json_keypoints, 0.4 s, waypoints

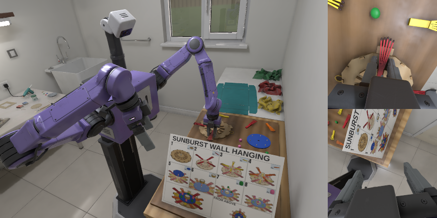R 396 -245 405, 24 20 -95, 64 -77 0, 94. L 411 281 35, 0 0 -100, -99 -14 0, 26. Base. Camera 732 -595 791, -51 68 -52, 83 55 -9
{"right": {"points": [367.4, -268.5, 519.2, 359.2, -201.0, 405.1, 432.4, -288.4, 405.1]}, "left": {"points": [410.7, 280.7, 155.4, 387.8, 277.6, 35.4, 433.6, 284.0, 35.4]}, "base": [0.0, 0.0, 0.000]}

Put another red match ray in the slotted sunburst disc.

{"left": {"points": [411.7, 277.9, 173.2, 388.8, 274.4, 53.2, 434.4, 281.7, 53.2]}}
